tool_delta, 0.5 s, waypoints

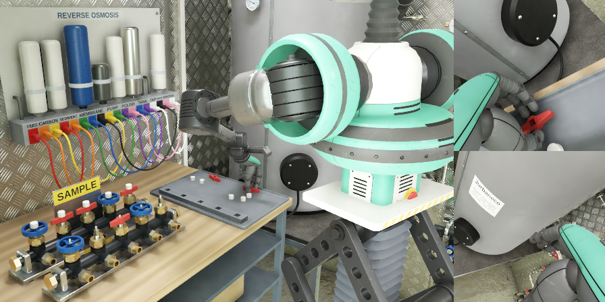R 449 111 1272, 0 100 -1, -13 1 99, 96, tips 15 -12 123, 21 106 124, 4 106 125, -13 107 122, -28 104 102. L 89 578 1314, -1 100 0, -47 0 -88, 24, tips 15 -27 124, 23 -66 125, 6 -66 125, -10 -40 66, -22 -39 60. Base. Camera 597, 0 32 95, 100 -1 0

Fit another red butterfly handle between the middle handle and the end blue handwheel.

R500500500 L500501499500500500492t500496500i500504500m500505500r500500500l500500500 B500500500
